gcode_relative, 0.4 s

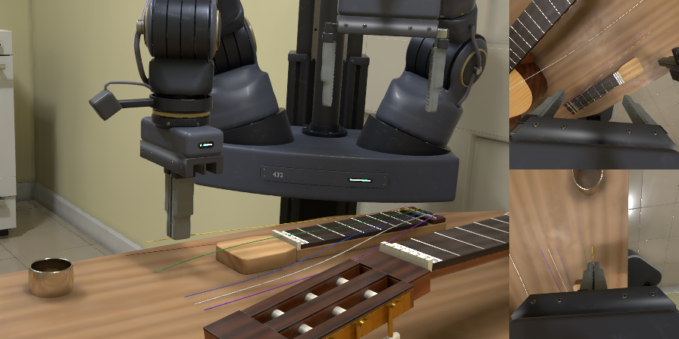R 586 -174 810, 0 0 -100, -78 -63 0, 1. L 513 47 962, 0 0 -100, 0 -100 0, 110. Camera 1362 -35 1060, -97 -7 -22, -8 100 5

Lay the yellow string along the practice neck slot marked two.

T1 G91 G1 X5.7 Y4.6 Z-4.9 A-0.2 B0.0 C1.1 S5.0
